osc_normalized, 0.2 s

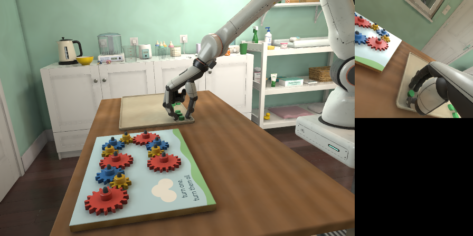R 615 -209 27, 0 0 -100, 97 -24 -1, 26, tips 21 43 176, 34 90 178, 9 90 178, -14 57 94, -30 56 84. Base. Camera 797 786 348, -15 -94 -31, -98 18 -5

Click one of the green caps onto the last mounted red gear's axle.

[0.000, 0.000, 0.000, 0.000, 0.000, 0.000, 0.64, 0.000, 0.012, 0.000, 0.000, -0.022, 0.000, 0.000, -0.017, 0.000, 0.000, 0.000, 0.000, 0.000, 0.000, 0.000, 0.000, 0.000, 0.000]
